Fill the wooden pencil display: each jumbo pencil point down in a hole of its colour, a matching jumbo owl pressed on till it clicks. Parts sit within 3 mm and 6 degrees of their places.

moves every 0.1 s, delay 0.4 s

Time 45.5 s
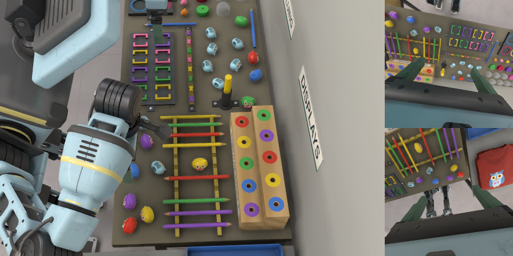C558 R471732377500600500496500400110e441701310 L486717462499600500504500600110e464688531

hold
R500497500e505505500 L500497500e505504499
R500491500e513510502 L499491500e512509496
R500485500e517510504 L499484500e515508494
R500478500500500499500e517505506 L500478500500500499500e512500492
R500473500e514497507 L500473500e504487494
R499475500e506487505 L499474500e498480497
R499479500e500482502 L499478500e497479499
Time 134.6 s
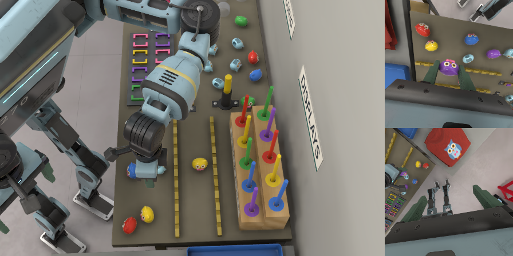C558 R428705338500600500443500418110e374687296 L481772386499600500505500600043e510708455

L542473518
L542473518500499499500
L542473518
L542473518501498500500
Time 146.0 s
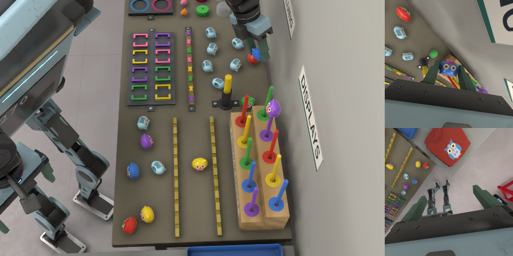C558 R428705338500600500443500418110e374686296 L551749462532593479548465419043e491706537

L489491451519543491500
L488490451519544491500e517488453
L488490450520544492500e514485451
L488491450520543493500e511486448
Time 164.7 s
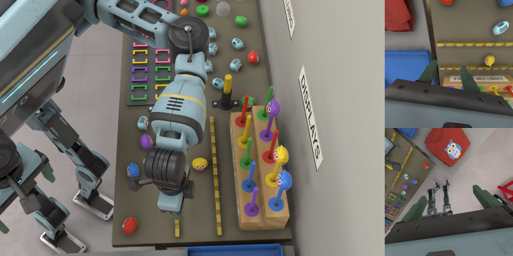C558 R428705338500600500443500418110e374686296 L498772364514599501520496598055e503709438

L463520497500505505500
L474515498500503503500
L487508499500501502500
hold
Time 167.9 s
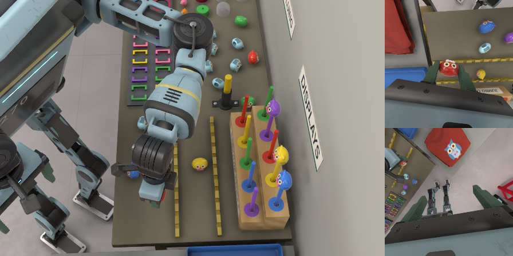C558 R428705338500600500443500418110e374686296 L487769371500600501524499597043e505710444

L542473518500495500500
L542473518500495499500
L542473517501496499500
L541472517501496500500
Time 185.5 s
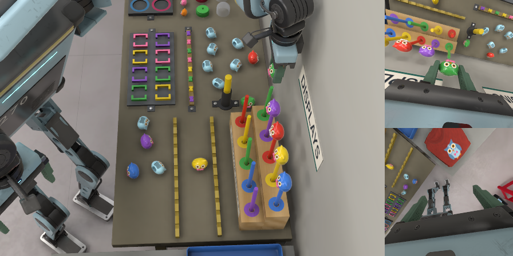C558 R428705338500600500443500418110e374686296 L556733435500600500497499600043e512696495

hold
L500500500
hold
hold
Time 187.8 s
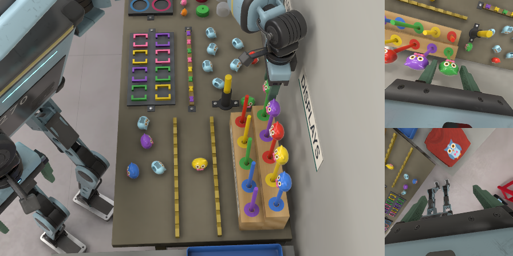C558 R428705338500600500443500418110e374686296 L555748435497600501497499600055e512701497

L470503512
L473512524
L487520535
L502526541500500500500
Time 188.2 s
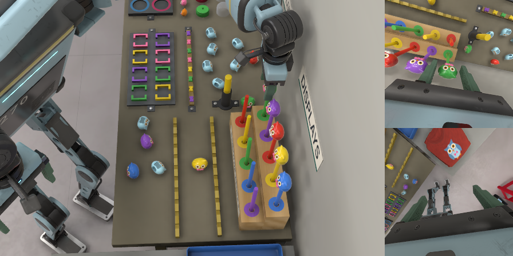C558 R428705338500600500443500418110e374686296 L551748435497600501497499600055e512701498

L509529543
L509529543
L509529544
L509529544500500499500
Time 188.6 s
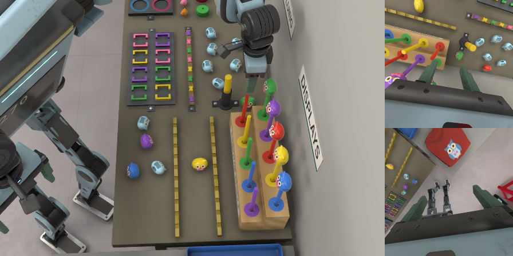C558 R428705338500600500443500418110e374686296 L543754447498600501497499600055e508704512

L510528543
L510528543
L509528543
L509528543
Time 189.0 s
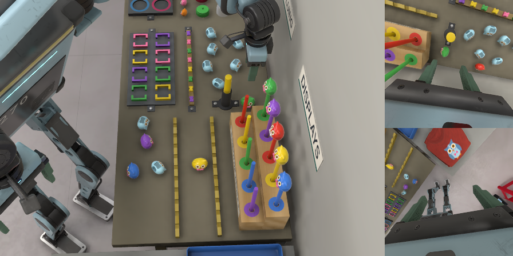C558 R428705338500600500443500418110e374686296 L546765464498600501497499600055e501708525

L510528543
L509528541500500499500
L508523534
L506516525
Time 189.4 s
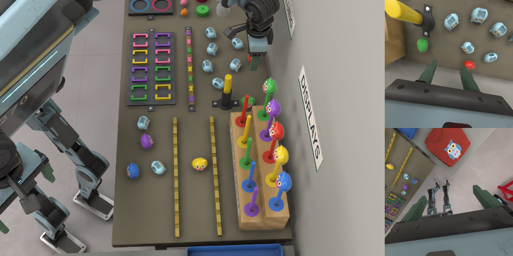C558 R428705338500600500443500418110e374686296 L550777483498600501497499600055e495710533

L503508514
hold
hold
hold
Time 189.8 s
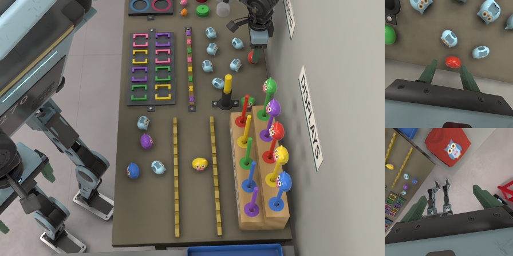C558 R428705338500600500443500418110e374686296 L554789501499600500497500600055e491711537

hold
L500510499
L500519499500499500500e505501495
L500521500
L501517500
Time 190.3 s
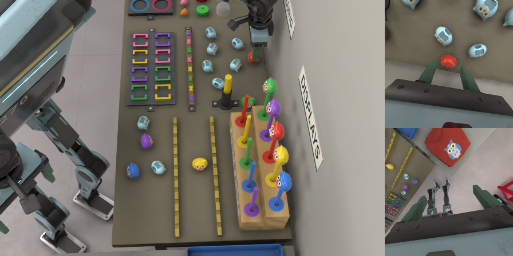C558 R428705338500600500443500418110e374686296 L555791504499600501497499600055e491712538

L499512500
L500505500500500500485
hold
hold
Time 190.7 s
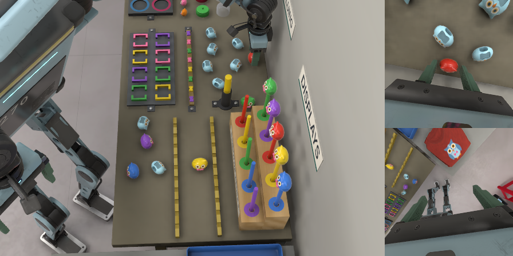C558 R428705338500600500443500418110e374687296 L555798504499600501496499600055e492712536

hold
L500498500
L500486500500499500500
L499472499500495500500
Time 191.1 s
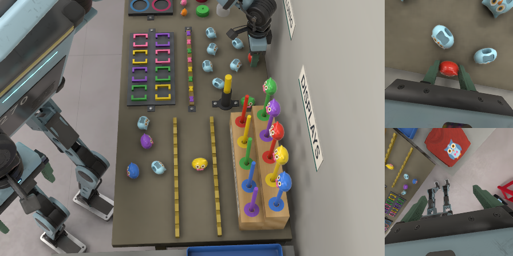C558 R428705338500600500443500418110e374686296 L555801504499600501496499600043e493713535

L496461493500479500500
L494455485500462500500
L491460475500455500500
L488468467500456500500
L486473463500457501500
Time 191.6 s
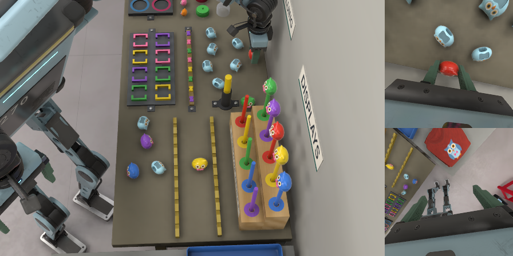C558 R428705338500600500443500418110e374686296 L555794504499600500493499600043e491712537

L485474462500456501500
L485474462500456500500
L485474462499456500500e510493489
L485475461499457500500
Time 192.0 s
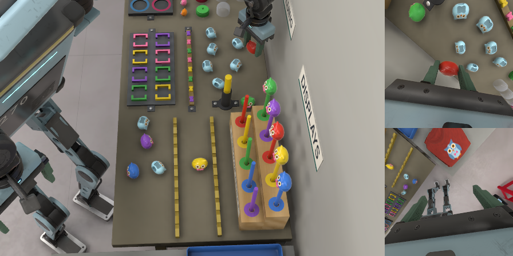C558 R428705338500600500443500418110e374686296 L552779496500600501442499582043e490709538

L486474461500457500500
L485475462500456501500
L485474462499456501500
L485474462500456500500
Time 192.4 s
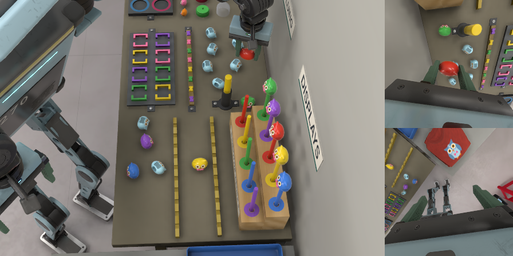C558 R428705338500600500443500418110e374686296 L545767479500600501404500529043e494707534

L485474461500455500500
L486474460500455500500e515487470
L493473460500454500500
L502474461500453500500
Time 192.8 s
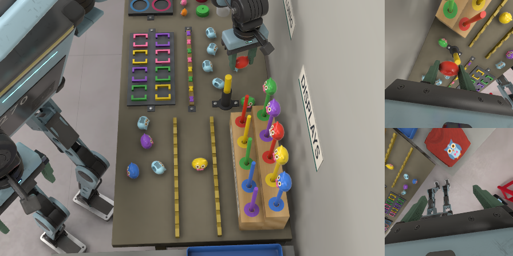C558 R428705338500600500443500418110e374686296 L538754460499600500410500457043e500705526

L513483473500460500500
L522491488500470500500
L517497498499483500500
hold
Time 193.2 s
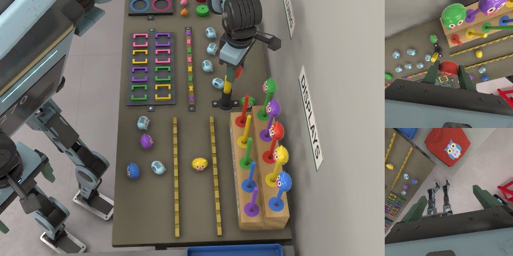C558 R428705338500600500443500418110e374686296 L533742442500600501458501409043e507700513

L501500501
hold
L500501499
L502511499
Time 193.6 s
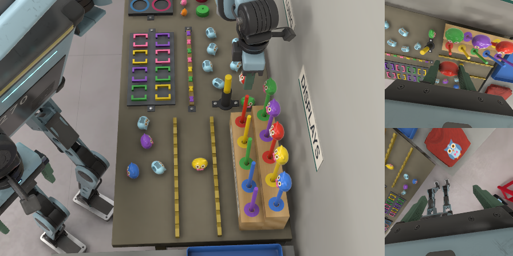C558 R429705338500600500443500418110e374686296 L540737434499600501503501400043e510698503

L504523498500500500490
L503532498
L502534499
L501526500
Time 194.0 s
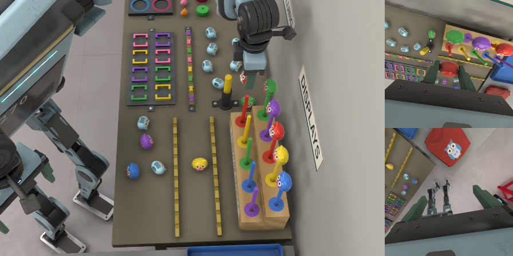C558 R428705338500600500443500418110e374686296 L540737435499600501503501400043e510698503

L500516500e500502501
L500507500
hold
hold
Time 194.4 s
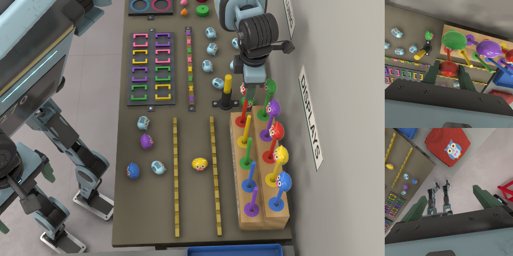C558 R428705338500600500443500418110e374686296 L541748434499600501503501400043e510703503

hold
L499506501
L499512503
L499515503
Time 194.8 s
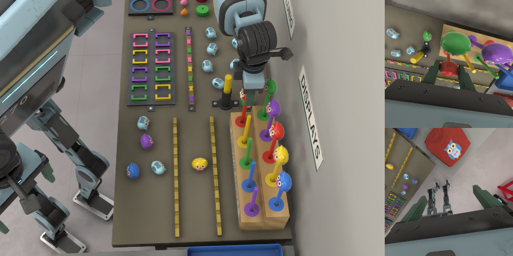C558 R428705338500600500443500418110e374686296 L541754434499600501503501400043e510704504

L499516501
L500516501
hold
L501516501
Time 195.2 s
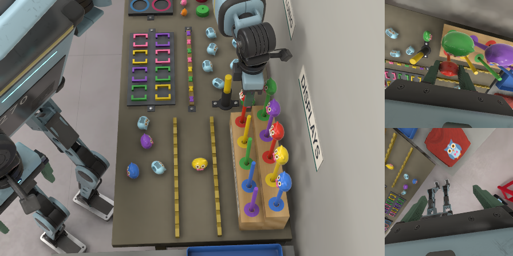C558 R428705338500600500443500418110e374686296 L541756435500600500503500400043e510704504

hold
L500514501
L500506501
L500499501
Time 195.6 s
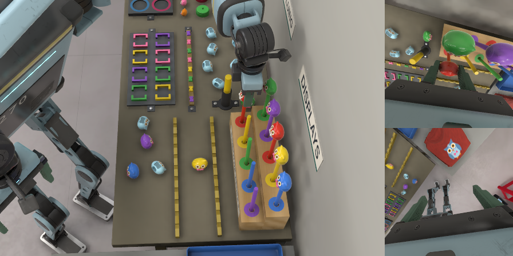C558 R428705338500600500443500418110e374686296 L541756434500600500503500400043e510705505

L500498500500500502500
L499499500500500502512
hold
L499500500
hold
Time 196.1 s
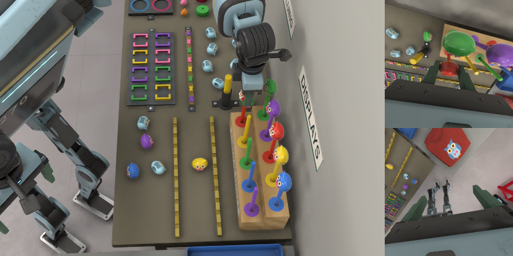C558 R428705338500600500443500418110e374686296 L541756435499600501503501400043e510705505

L500498500
L500486500500499501500
L500473502500495501500
L504470514500483500500
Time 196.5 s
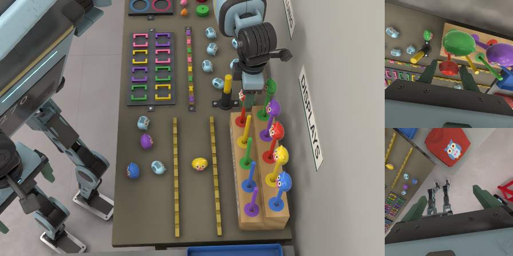C558 R428705338500600500443500418110e374686296 L540756435498600501503501400055e510705504

L508477528501472501500
L511498538501466501500
L512522541501465501500
L510539535502465501500
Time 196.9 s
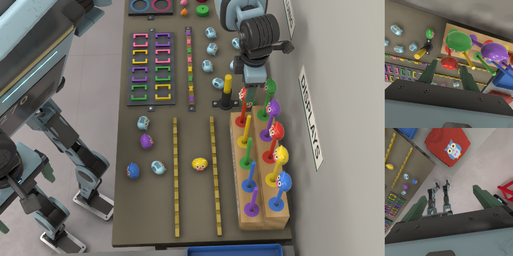C558 R428705338500600500443500418110e374686296 L541748436497600501510501400055e510703504

L508547526502465501500e493511516
L505551517502466501500e495511510
L503553512502466501500e497514505
L502554508502465501500e500515499
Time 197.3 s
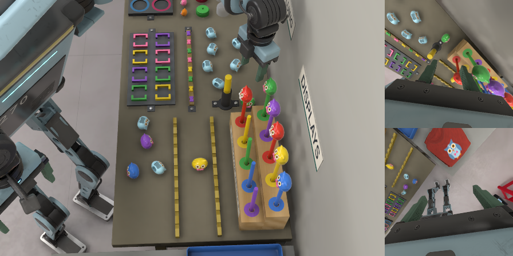C558 R428705338500600500443500418110e374686296 L545751452496600501558503418055e507703514

L502553505502466501500
L501544502501472500500
L500532501501479500500
L500517501501489500500
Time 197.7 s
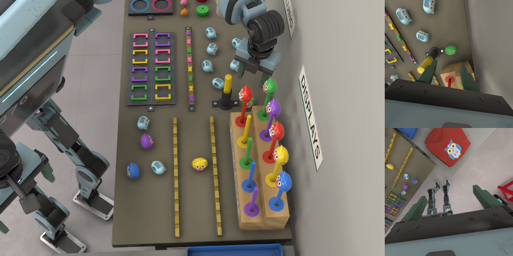C558 R428705338500600500443500418110e374686296 L547774459493600501591507459055e504709519

L500505500
L500500499500500500500
hold
L500501500
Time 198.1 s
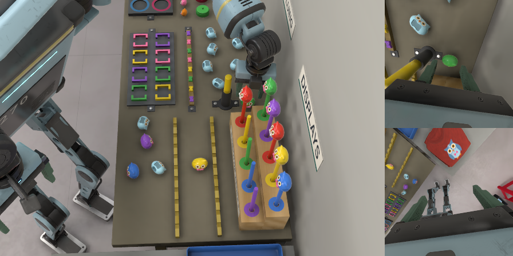C558 R428705338500600500443500418110e374686296 L547791461492600501600508497055e505715517

L500510500500502500500
L500519500500503500500
L500521500
L500518501
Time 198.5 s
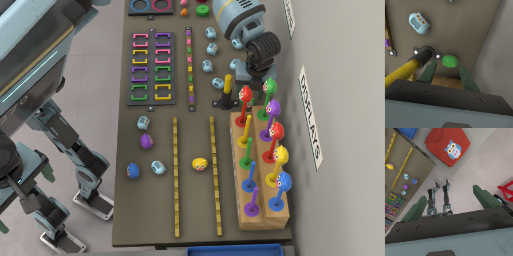C558 R428705338500600500443500418110e374686296 L548791460492600501600508497055e505715517

L500511500
L500504500500500500485
hold
hold
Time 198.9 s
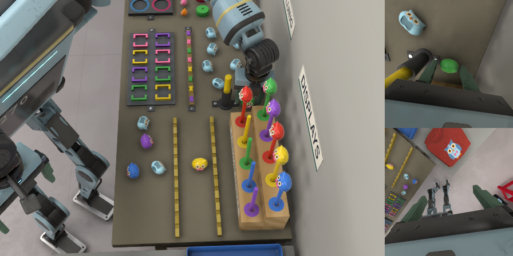C558 R428705338500600500443500418110e374686296 L547799460492600501600508495055e505718516

hold
L500498500
L500487500
L500474500500502500500
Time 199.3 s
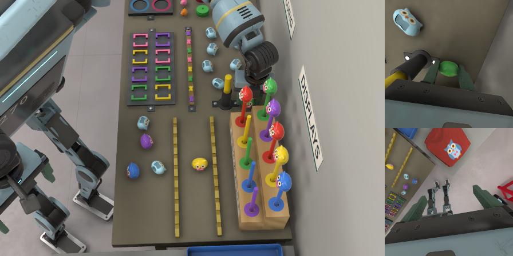C558 R428705338500600500443500418110e374686296 L547801461492600501600508495043e505719515

L500461500500509500500
L500452499500516499500
L500449497500520499500e499481505
L499449497500520500500e501481501
L499449495500520500500
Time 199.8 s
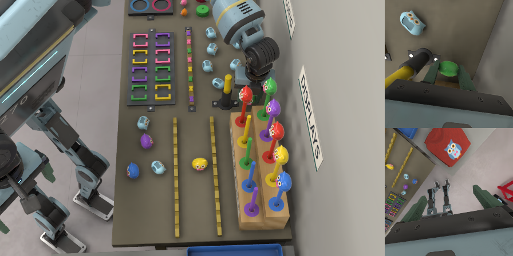C558 R428705338500600500443500418110e374686296 L548795460493600501600507493043e505717516

L498450492500520500500
L499451488500520500500
L498452485500520500500
L497454480500520500500
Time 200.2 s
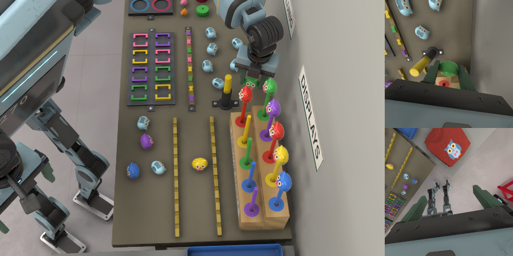C558 R428705338500600500443500418110e374686296 L548773459494600502594506466043e504709519

L497456475500520500500
L496462468501520500500e509481471
L496468462501520500500
L495477457500520500500
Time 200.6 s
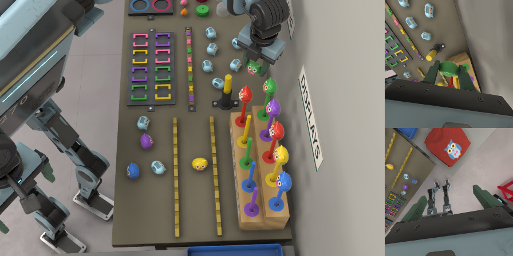C558 R428705338500600500443500418110e374686296 L547751454495600503579506439043e506703515

L494487452500520500500e506487461
L494497450500520500500e504487459
L494504450501520500500e502491457
L495510451500520500500e501500458
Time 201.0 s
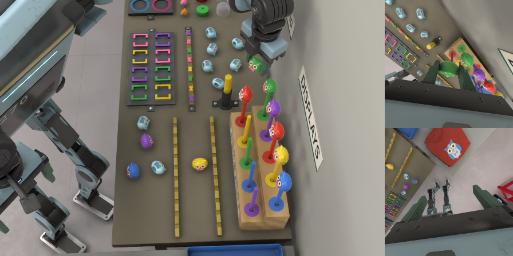C558 R428705338500600500443500418110e374686296 L546733441496600505557507418043e510695503

L495515454500519500500e500506459
L496515462500515500500e498504466
L497511472500511499500e498504474
L498506486500506499500e499504487
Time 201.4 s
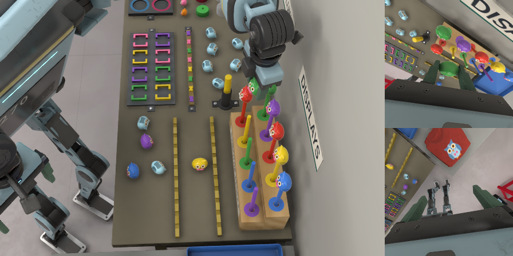C558 R428705338500600500443500418110e374686296 L543731422497600507532507406043e512690484

L499502496500502500500e499500497
hold
hold
L500513501
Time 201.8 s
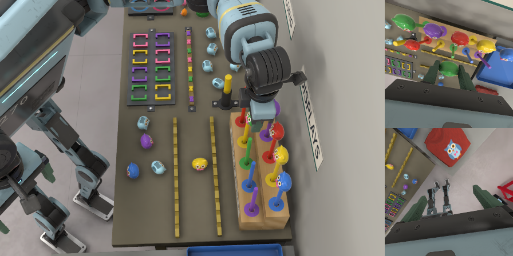C558 R428705338500600500443500418110e374686296 L541736403499600508507508401043e512692468

L501525501500500500490
L501532501
L501532500
L500525500
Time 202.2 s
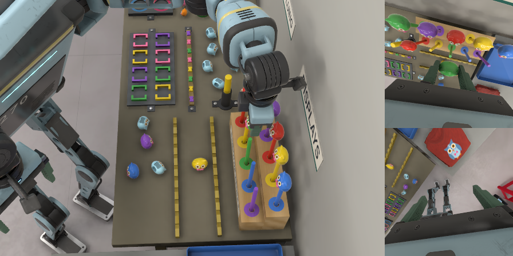C558 R428705338500600500443500418110e374686296 L541737401499600508503508400043e512692467

L500515500
L500506500
hold
L500500500
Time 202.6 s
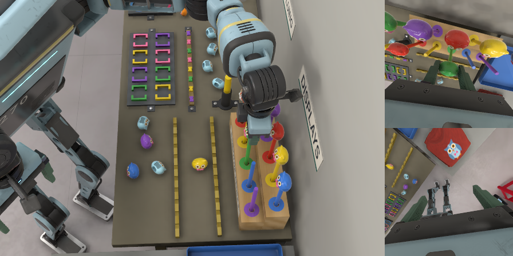C558 R428705338500600500443500418110e374686296 L541750401499600508503508400043e513698468

hold
L500501500
L502506499
L503512499
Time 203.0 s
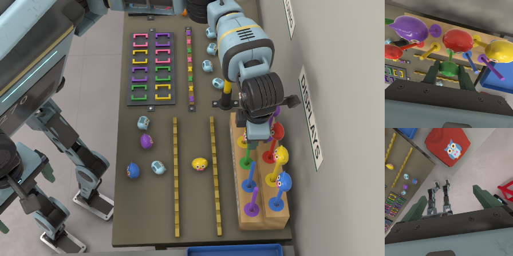C558 R428705338500600500443500418110e374686296 L541754401499600508503508400043e513700469

L502514499
L501516500
L501517501
hold
hold
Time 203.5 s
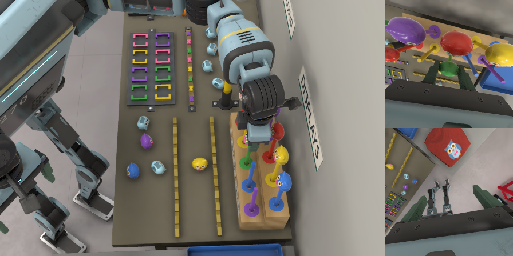C558 R428705338500600500443500418110e374686296 L542756401500600508503508400043e513701468

hold
L500520501
L501522501
L501522501
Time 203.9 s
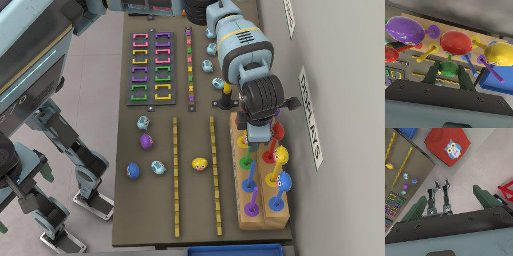C558 R428705338500600500443500418110e374686296 L542756401500600507503507400043e513702468

hold
hold
L501509502
L501500502
L500498501500500502500
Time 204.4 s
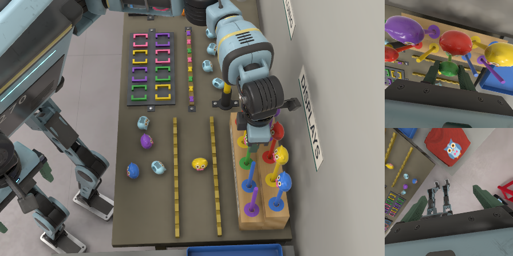C558 R428705339500600500443500418110e374686296 L542756401500600507503507400043e513702467

L499499500499500503512
hold
L499500500
hold
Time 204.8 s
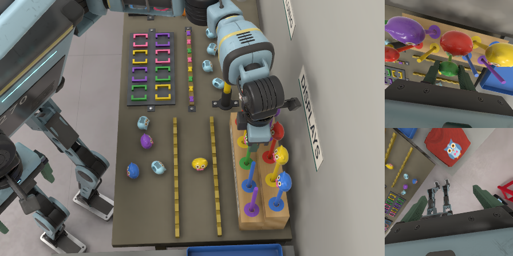C558 R428705338500600500443500418110e374686296 L542756401500600508503508400043e513702468

L498501500
L486499500
L472497500
L460500503499498501500
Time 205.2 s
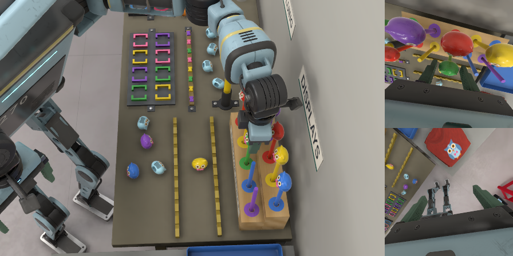C558 R428705338500600500443500418110e374686296 L542756401497600507503507400055e513702468

L453507506498495503500
L453517512498494504500
L455525516498494504500e501511526
L457528518498495504500e500512524
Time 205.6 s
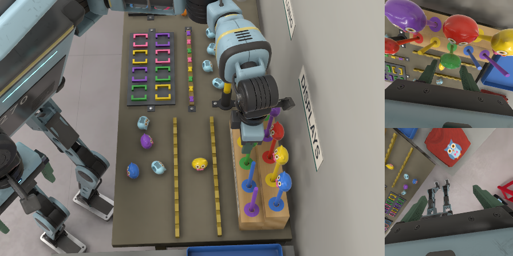C558 R428705338500600500443500418110e374686296 L536755401497600507503507400055e513702470

L458529519498495505500e499514523
L458529519498494505500
L458529519499494504500
L458528519499495504500
